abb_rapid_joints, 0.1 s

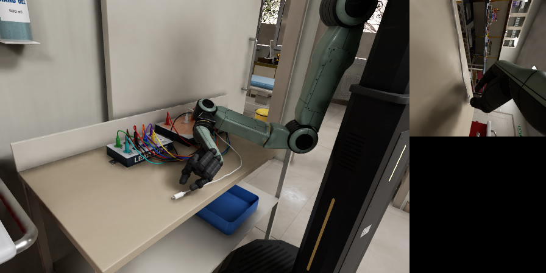R joints -57 0 106 68 -97 -138, 111 452 37, -24 78 -57, -97 -23 11, 8, tips 19 37 149, 21 76 150, 8 52 89, -13 48 79. Torso joints 608. Base. Camera -378 748 424, 76 -51 -40, -52 -85 9
MoveAbsJ [-56.5,-0.5,106.1,67.9,-97.3,-138.2], vmax, fine, tool0;
g_MoveTo 8.5;
Set_thumb [19.3,36.6,148.7];
Set_index [21.3,76.1,150.1];
Set_middle [7.8,52.3,89.4];
Set_ring [-13.3,48.4,79.5];
Set_torso [608.3];
Set_base [0.0,0.0,0.0];

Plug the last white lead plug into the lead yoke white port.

MoveAbsJ [-57.0,-0.3,105.3,67.6,-96.4,-138.5], vmax, fine, tool0;
g_MoveTo 11.2;
Set_thumb [19.3,34.6,148.7];
Set_index [20.3,78.1,150.1];
Set_middle [7.7,52.3,89.6];
Set_ring [-13.1,48.4,79.2];
Set_base [0.2,0.0,0.0];
